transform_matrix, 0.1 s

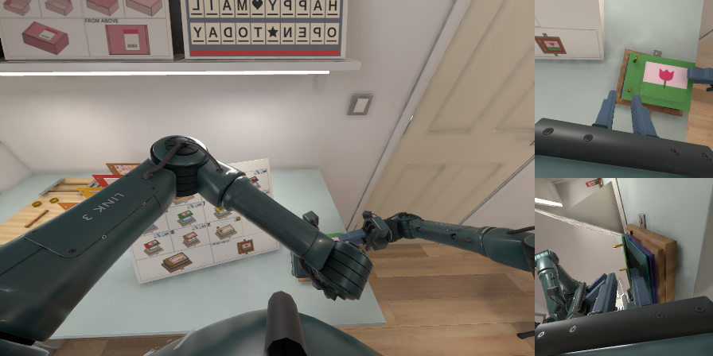R 436 -206 58, -21 96 -16, 2 -16 -99, 23. L 341 -82 113, 49 6 -87, 10 -99 -1, 24. Base. Head 4 39. Camera 115 6 557, 78 5 -63, 7 -100 0
right matrix: 0.976 0.020 -0.215 0.436 0.215 -0.156 0.964 -0.206 -0.014 -0.988 -0.157 0.058; gripper: 0.023
left matrix: 0.867 0.104 0.488 0.341 0.083 -0.994 0.064 -0.082 0.492 -0.015 -0.871 0.113; gripper: 0.024
base: 0.000 0.000 0.000
head: 0.068 0.681

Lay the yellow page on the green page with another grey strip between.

right matrix: 0.976 0.019 -0.215 0.437 0.215 -0.155 0.964 -0.209 -0.015 -0.988 -0.156 0.058
left matrix: 0.868 0.087 0.489 0.341 0.068 -0.996 0.056 -0.079 0.492 -0.015 -0.871 0.114
head: 0.068 0.678
